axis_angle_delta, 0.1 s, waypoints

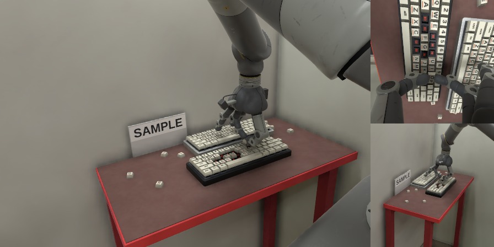R 564 -285 54, 6 -1 -100, 98 -20 6, 9, tips 0 -18 158, 30 111 167, 0 14 160, -30 113 167. Camera 44 319 443, 75 -55 -38, -61 -79 -8

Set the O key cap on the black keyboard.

position: -0.2 -0.7 -0.8; rotation: -0.78 -0.24 -0.58 0.9; gripper: 0.0; thumb: 0.0 0.2 -0.1; index: 0.0 0.0 0.0; middle: 0.0 -0.3 -0.2; ring: 0.0 0.4 -0.4
